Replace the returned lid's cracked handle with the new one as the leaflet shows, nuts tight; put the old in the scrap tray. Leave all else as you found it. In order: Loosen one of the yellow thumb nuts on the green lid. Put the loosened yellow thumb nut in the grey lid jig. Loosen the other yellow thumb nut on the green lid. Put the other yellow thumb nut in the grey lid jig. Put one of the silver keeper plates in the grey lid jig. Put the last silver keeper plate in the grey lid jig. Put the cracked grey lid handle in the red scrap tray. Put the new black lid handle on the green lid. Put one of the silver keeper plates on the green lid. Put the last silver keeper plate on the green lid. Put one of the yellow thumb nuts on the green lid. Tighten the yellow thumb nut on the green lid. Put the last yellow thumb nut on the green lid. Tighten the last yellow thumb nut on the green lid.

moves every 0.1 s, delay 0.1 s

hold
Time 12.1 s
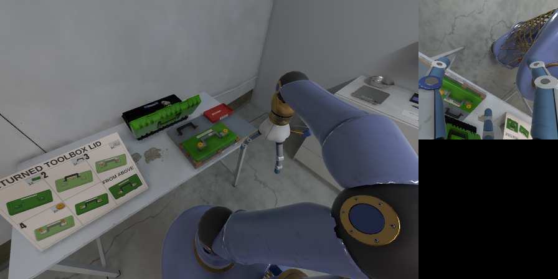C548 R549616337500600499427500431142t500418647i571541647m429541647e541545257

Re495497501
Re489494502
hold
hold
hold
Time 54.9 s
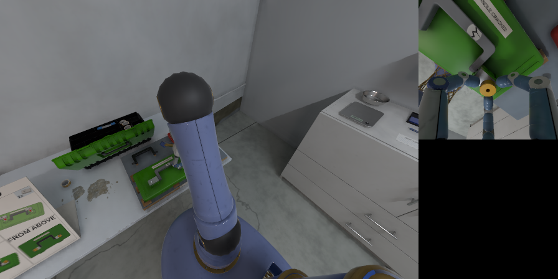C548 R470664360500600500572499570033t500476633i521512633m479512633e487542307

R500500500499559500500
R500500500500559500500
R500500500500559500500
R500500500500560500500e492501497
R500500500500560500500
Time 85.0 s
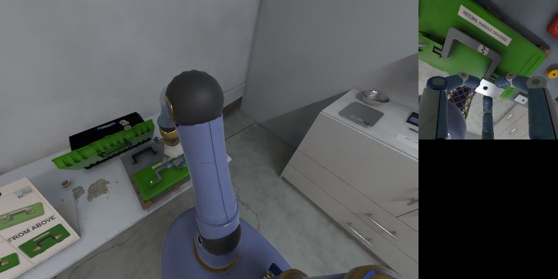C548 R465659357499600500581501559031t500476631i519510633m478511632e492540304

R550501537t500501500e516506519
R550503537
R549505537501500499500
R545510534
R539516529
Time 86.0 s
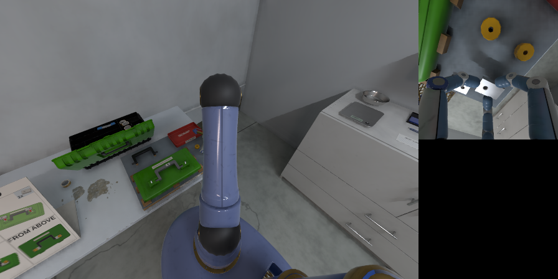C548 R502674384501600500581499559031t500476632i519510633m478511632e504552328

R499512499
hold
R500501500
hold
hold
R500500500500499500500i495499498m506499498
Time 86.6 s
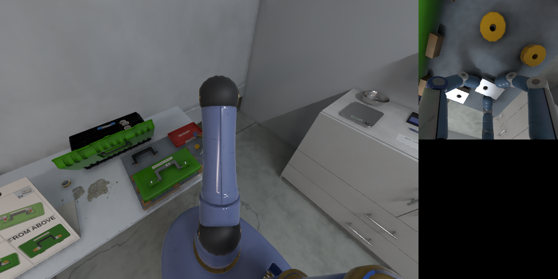C548 R501679384501600500581499559031t500476632i519510633m478511632e503555331

R500500500500498500500t500501500i498500499m502500499
Rt500499500i501500500m499500500
R500499500t500498500i501501500m499501500
R500498500t500497500i502501500m498501500
R500497500t500497500i502501500m498501500
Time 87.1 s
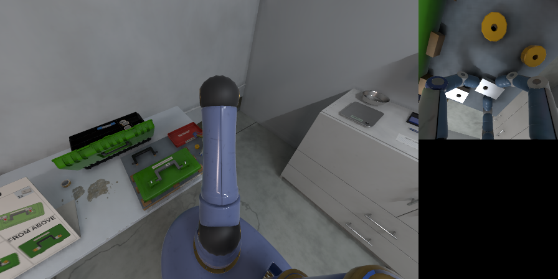C548 R501678384501600500580499560034t500474632i520511633m477512633e503555330

R500490500500498500500t500497500i503502500m497502500
R500481500500495500500i504503500m498502500
R499470500500488500500
R497463499500480500500m500501500
R485461493499472500500t500500501
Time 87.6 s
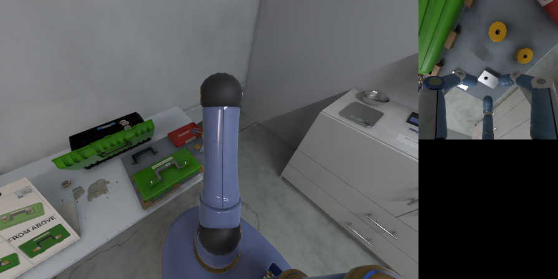C548 R501668384501600501571499570042t500471632i525514633m475514633e504551326

R470465486499467500500e499485475
R456480479499465499500e494489481
R447495475499464499500
R442503473499464500500
R443504473499464501500
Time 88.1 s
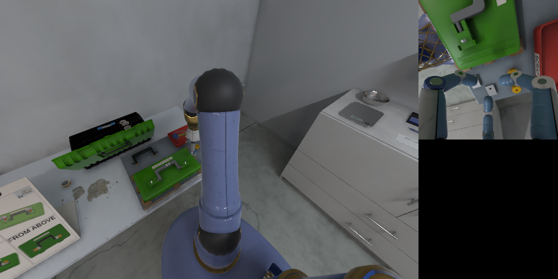C548 R480657375502600501516499599042t500471633i525514633m475514633e502544315

R446504474499466501500
R449504475499468500500
R454503478500471500500
R461503481500475501500
R469502485499480501500
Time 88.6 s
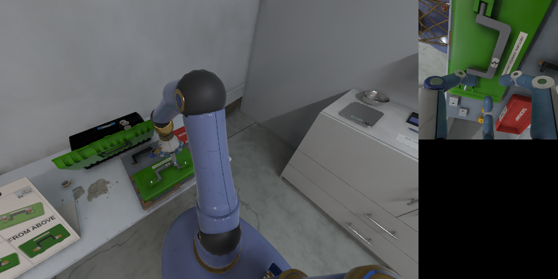C548 R453659362501600501457500590042t500471633i525514633m475514633e494544314

R476502489499485501500
R487501494500492501500
R496500498
hold
R500500500
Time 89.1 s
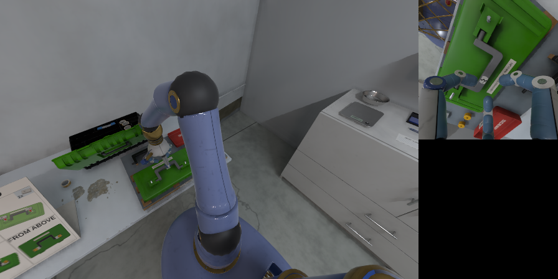C548 R445660358500600501441500581042t500471633i525514633m475514633e490545315

R500501500
R500507500
R500515500e499506511
R500519499
R500520499499500500500
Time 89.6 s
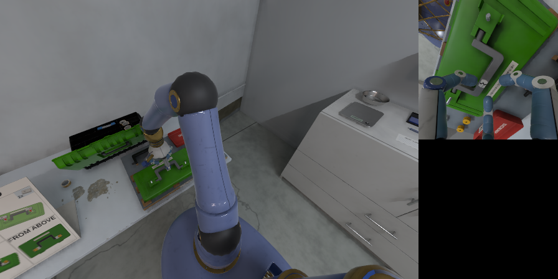C548 R445664358500600500441500581042t500471633i525514633m475514633e490547318

R500517499
R500512500
R500506500
hold
R500500500
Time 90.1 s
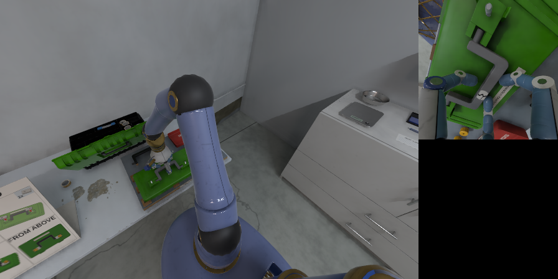C548 R444671358500600499441501581042t500471633i525514633m475514633e488550322

hold
Rt500503500i497498500m503499500
Rt500509500i492496500m507496500
Rt500512500i489494500m510494500
Rt500500499i499499499m501499499
Rt500499498i498498497m502498497
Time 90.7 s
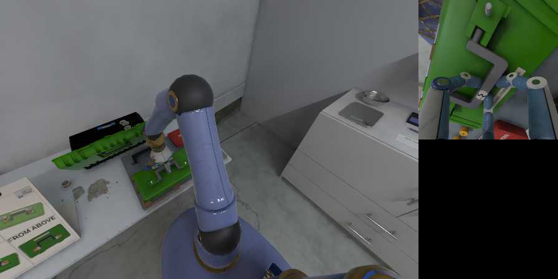C548 R444671358500600499441501581025t500480633i518511634m481511633e488550322

Rt500499498i498498497m502499497
R500498500t500503499i496498498m504498498
R500492500i497498499
R501483500i497498499m503498500
R503473503t500503499
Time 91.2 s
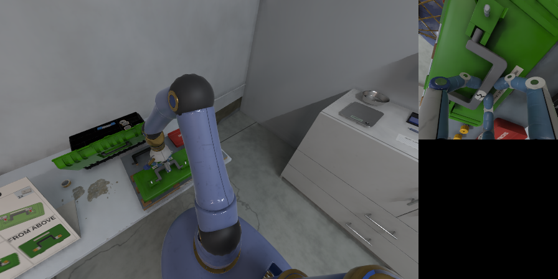C548 R444669358500600500441501581023t500479632i516510631m484510630e488550321

R505468511i498498499
R512477528i498498499m502498499
R519491545500500500500t500503499
R523502555i497498499m502498499
R523507559t500504499
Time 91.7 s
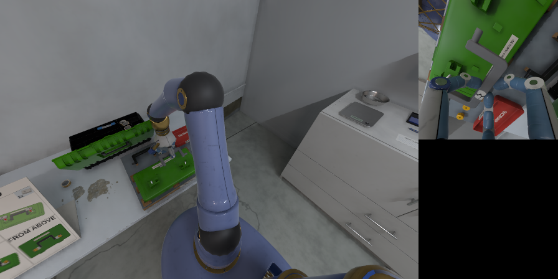C548 R451658372500600499441500581021t500479632i515509631m485510631e493548320

R519509561
R515510561
R511509559e502536534
R508508555e500537532
R506507548
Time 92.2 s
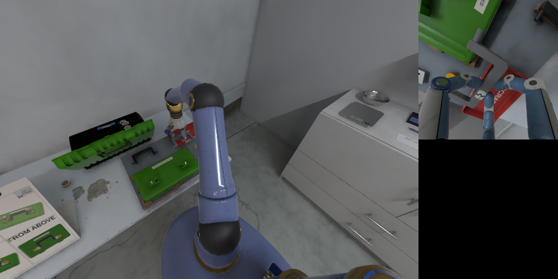C548 R459663404500600498441501581020t500480632i514510631m486510631e496563339

R505506541
R504505533i499496499m502497499
R502504525
R501502514
hold
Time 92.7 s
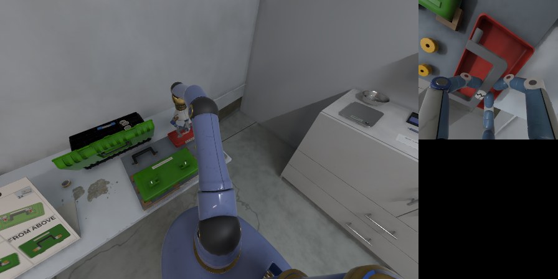C548 R462665422500600499441501581020t500480632i514509631m486510631e493581350

hold
hold
R496508501502500498500
R493517502503500497500
R494523501502500497500
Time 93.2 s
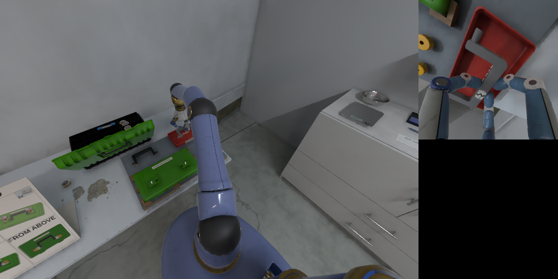C548 R461668423502600501441500581020t500480632i514509631m486510631e492582351

R498522501502499498500
R500518500
R500512500
R500506500
hold
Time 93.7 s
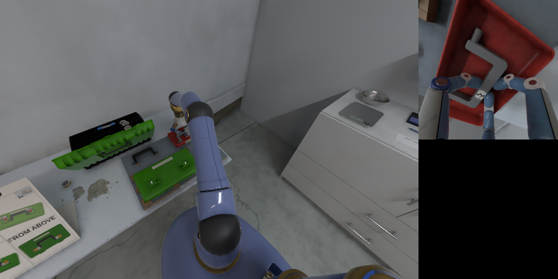C548 R460677423505600503440500580020t500480632i514509631m486510631e489586352

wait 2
Rt500502499i499498499m500498499
R500499500t500501500i499500500m501500500
R500498500t500499500i501501500m499501500
R500498500t500498500i502501500m498501500
R500498500t500497500i503501500m497501500
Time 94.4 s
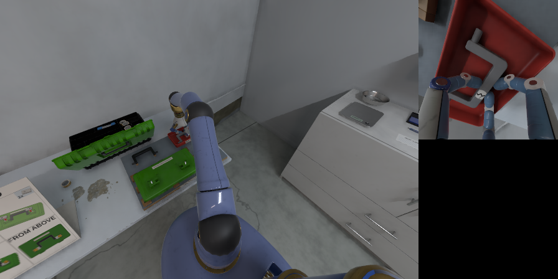C548 R460677423504600503440500580022t500479633i515510632m486510631e489586352

R500497500
R500490500i503501500m497501500
R500481499500501501500m497501501
R498472495502505503500
R496469488505509506500i501500501m498500501
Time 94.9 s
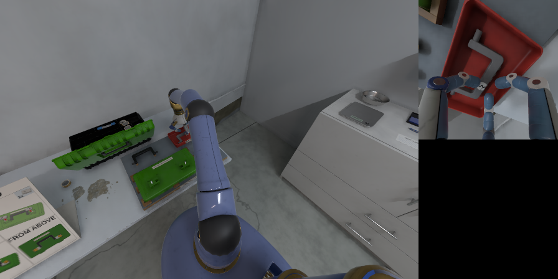C548 R460671423503600504442499581029t500476633i519511632m482512632e490584351

R488477473510516511500t500501500i501500501
R481489457513523516500
R478496446513526520500
R476500442512526523500
R475501441507518517500
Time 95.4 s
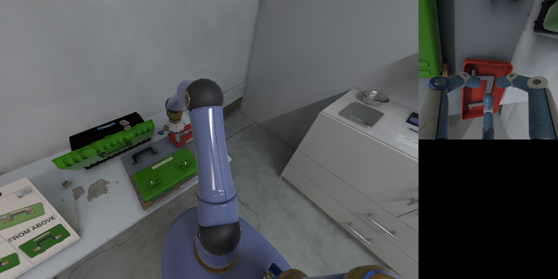C548 R450663404483595527479469593029t500477633i520511633m480511632e494558333

R473501442502508508500
R468502449
R464502458
R465505473
R469508487
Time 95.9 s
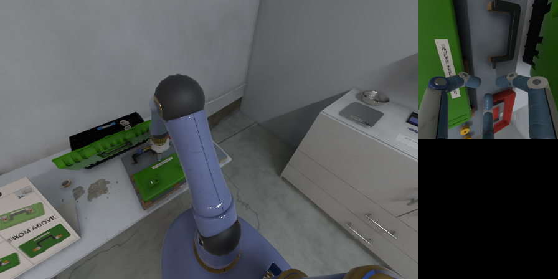C548 R434664377476591535495463593029t500477633i520511633m480511632e484546314

R477511502500500500500
R485513511
R493509510
hold
hold
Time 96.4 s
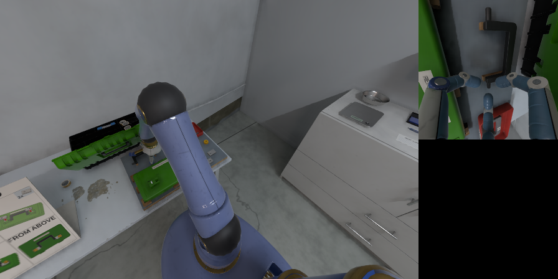C548 R425669379476591534495463593029t500477633i520511633m480511632e474551316

hold
R496505505
R493509509500499500500
R492513511
R492513511
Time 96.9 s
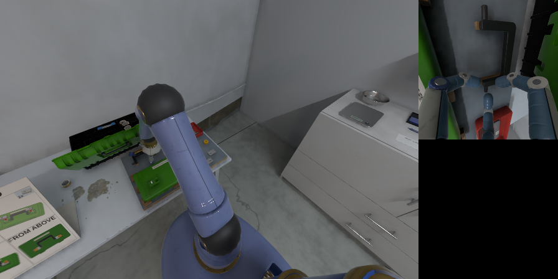C548 R423672382476591534494463593029t500477633i520511633m480511632e472553318

R494511508
R497509504
R499505502
hold
Rt500499500
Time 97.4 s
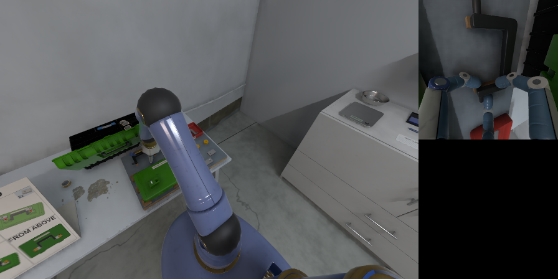C548 R420676385476591534494464593029t500478632i520511633m480511632e469558323

hold
Rt500502500i497499500m502499500
R499502500500500500500t500505501i496497500m504498500
R499502501499500500500i496497500m504497500
Rt500504501i496497500m504497500
Rt500499500i499500500m501500500
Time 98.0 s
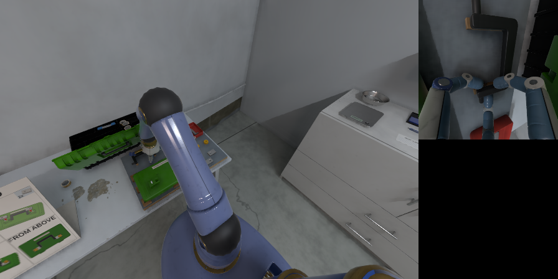C548 R420677385476591532494465594020t500482632i516509633m484509633e470558323

Rt500501499i497499498m503498498
Rt500503497i494497496m506497496
Rt500505497i493496495m507495495
Rt500503498i495498497m506497496
Rt500501500i497500499m504497498
Ri498502500
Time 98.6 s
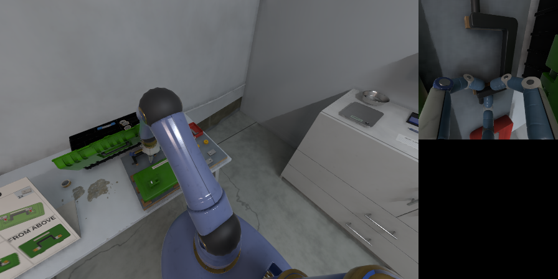C548 R420677385475591533494465593015t500484631i513505631m485509631e470558324

R500498499
R501493497t500501499m504497497
R504488495
R511485489
R518484483500500499500
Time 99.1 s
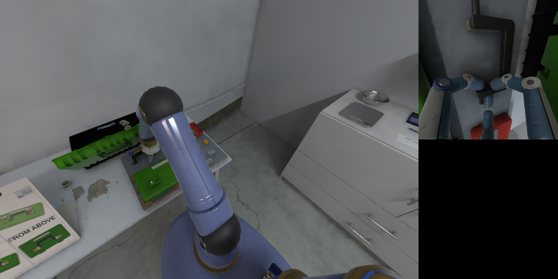C548 R421674384475591533494465593016t500484631i513506631m485509632e471556322

R528486479498500498500m504496497
R537489478496500497500
R541491479496500497500t500502499i496501498m505496497e532484489
R540492480496500497500m506496496
R536494483495500497500t500503498i495500497
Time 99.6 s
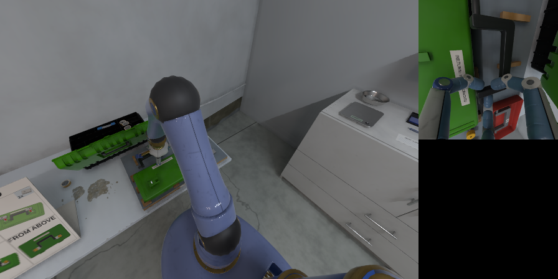C548 R437667373478593530492468594016t500484631i513506631m485508631e483546314

R531495486496500497500m506495496
R525496489497501498500i495501498
R519497490497501498500t500502499
R511498495t500501500i497500498m504498498
hold
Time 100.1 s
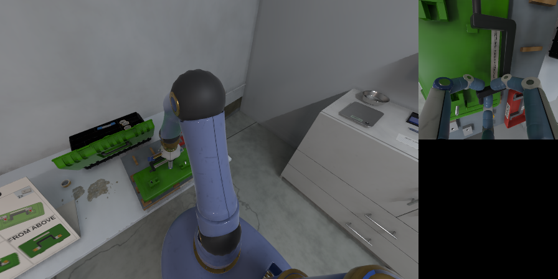C548 R452665365482595525492474596015t500485631i512506631m485508631e493542308

hold
R500500500
R501501500t500501499
R501508500500499503500
R501515500501499506500
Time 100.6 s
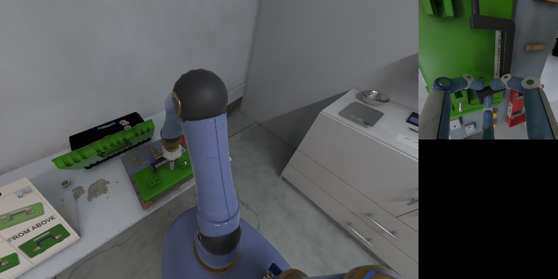C548 R453665365482595524492474596015t500484631i513505631m485508631e494541308

R501515501501499506500
R501510500501499504500t500502499m505497497
R501505500t500501499i498501499m504497498
R500501500500500501500
R500501500500500501500t500501499i497500498m505497497
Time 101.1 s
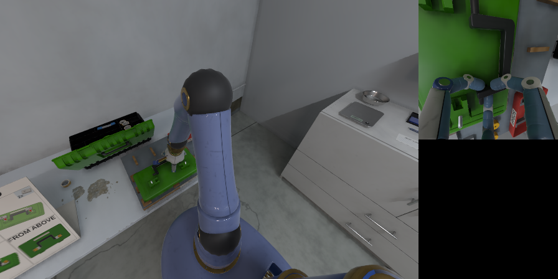C548 R453670365475594525492473596015t500484630i513506631m485508631e497544314

Ri496500498
Rt500501500i497500498
Ri497500499m504497498
R500499500i499500499m501499499
Rt500499500i501500500m499500500
R500499500t500498500i501501500m499501500
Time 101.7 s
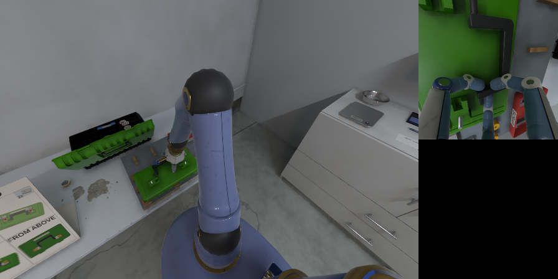C548 R453670364474593525493473596015t500484630i513505631m485509631e497544314

Rt500498500i502502500m499501500
R500498500t500497500i503502500m498501500
R500496500m498501500
R500489500i503502501
R497483500499497497500t500498501i503503501
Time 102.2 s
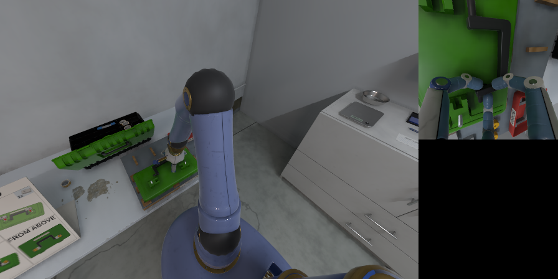C548 R453670364474593525493472596022t500481631i516507631m482510632e498544313

R484485500495483488500i502503501
R469491501490469479500t500498502m499500501
R466497501488467478500i501501501
R472500501488472483500i501501501
R484501500493483490500m500501500
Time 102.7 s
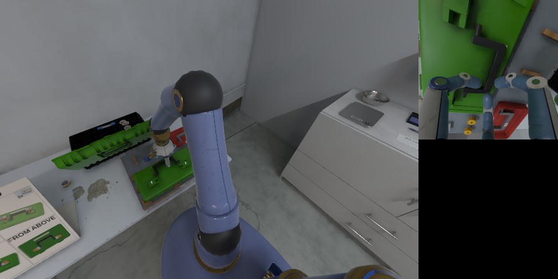C548 R444664364492599507454490588027t500478632i518510632m481510632e491547317

hold
hold
hold
R500504501500500501500t500497500i503502500m498501500
R499507500499499501500t500493500i506504500m494503500
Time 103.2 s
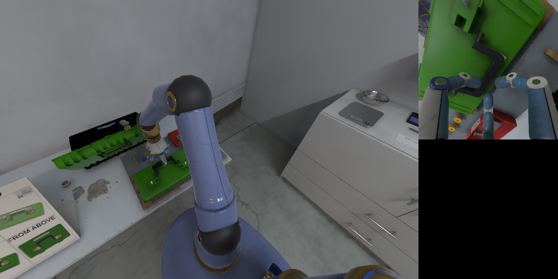C548 R440664364501600500441500581028t500478633i519511632m481511632e487550322

R500510500
R500511500500498500500
R500510500
R500508500
R500507500
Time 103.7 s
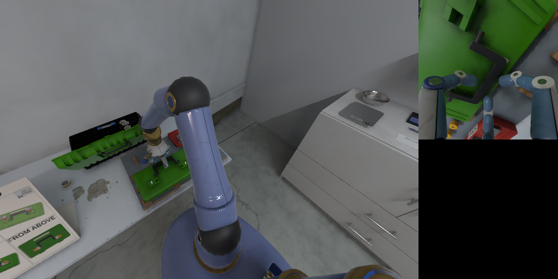C548 R440669364500600499439500579041t500471633i525515632m476514632e486553325

R500506500
hold
hold
hold
Rt500507500i495497500m505497500
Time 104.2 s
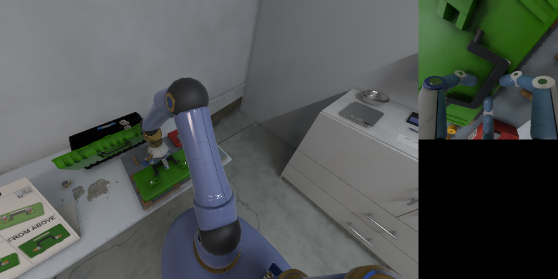C548 R440672364500600499439500579042t500471633i525515632m475514632e485554326

Rt500512500i491494500m510494500
Rt500512500i490494500m510494500
Rt500500499i498499499m502499499
Rt500500498i498498497m502499497
Rm501498497
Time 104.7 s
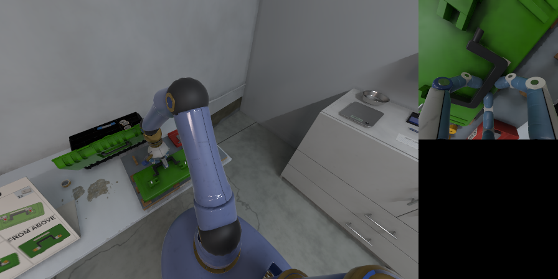C548 R440671364500600499439500579025t500479633i517511633m483511633e485554326

R500497500t500503499i497497498m503498498
R500491500i497498499
R499483499501500501500t500503499
R498477497503501502500m502498500e510488487
R494475494504501503500t500504499e508487483
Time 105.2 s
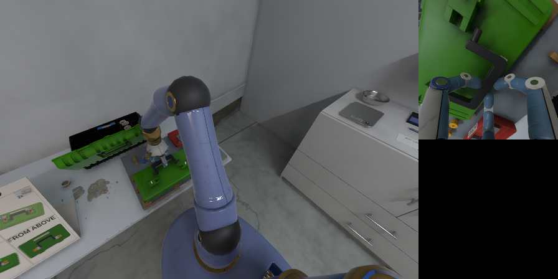C548 R439666364499600501439499580022t500480632i515510631m485510631e486552324

R487479490504501503500t500504498
R483486487504501503500
R484493488503501503500i498497500m502497499
R489497491502501502500
hold
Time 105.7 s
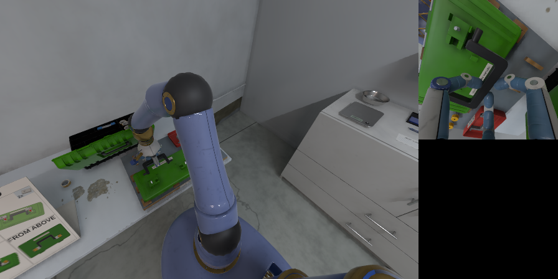C548 R432659359494599508441490580021t500480632i515510631m485510632e487546315

hold
hold
hold
R508504500499500500500
R517508500498500499500
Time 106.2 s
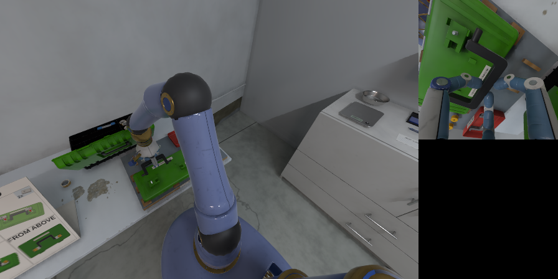C548 R432658358493599508442489580021t500480632i515510632m485510632e487546315

R524511500497500499500
R525513500497500499500
R520513500497500499500
R514512500498500499500
R507510499499500499500
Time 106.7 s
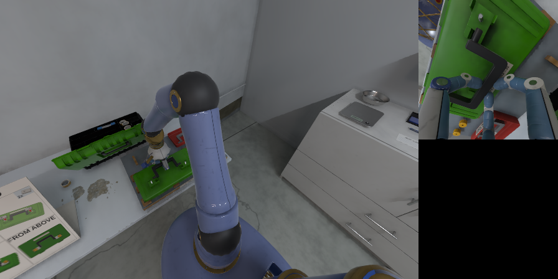C548 R443665358495600503442494581021t500480632i515510632m485510632e491546317

R502507500
R500506500
R500506500
R500507500
R500507500
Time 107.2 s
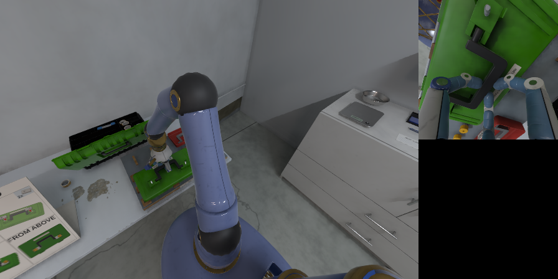C548 R444669358495600503442495581021t500480632i515510632m485510632e490548319

R500504500
hold
hold
Rt500502499i499499499m501499499
R500499500t500501500i499500500m501500500
Rt500499500i501500500m499500500
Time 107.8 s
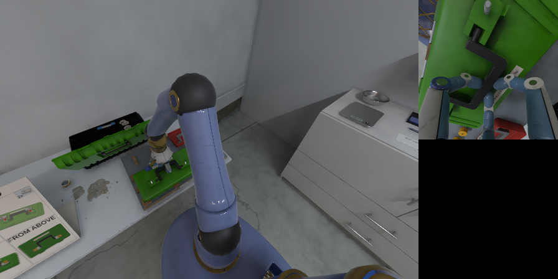C548 R444671358495600503441495581021t500480632i515510632m486510632e489549320

R500498500t500498500i502501500m498501500
R500498500t500497500i503501500m497501500
R500497500t500497500i503501500m497501500
R500490500t500492499i508504500m492504500
R501481500500502500500t500492500i509505501m491505501
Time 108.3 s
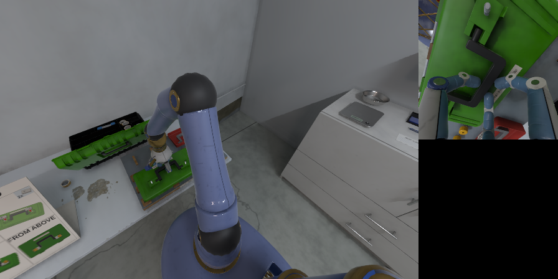C548 R444669358495600503441495581028t500476633i518511632m483511632e490548320

R507472503499510500500m492504501
R515469507499519500500i505502500
R531478515498528500500
R546490522497533500500
R555498527497535500500m499500500
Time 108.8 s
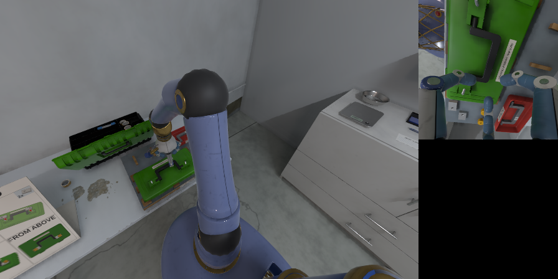C548 R454657363496600503471496596046t500469633i527516632m474516633e494543312

R558501527498537499500
R558502527498537499500e515503508
R557503527499537499500e515505511
R556505526499536498500
R551507524499534498500
